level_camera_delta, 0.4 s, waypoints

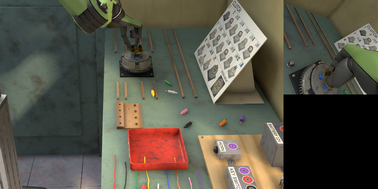R -16 706 1529, 14 98 -14, 84 -5 54, 6, tips 16 32 124, 16 62 125, 6 45 64, -10 42 58. Base. Camera 814, 2 53 85, 100 -3 0

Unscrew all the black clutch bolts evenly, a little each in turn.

R500494500499500499501t499499500i500502501m500499509r500498507 B500500500
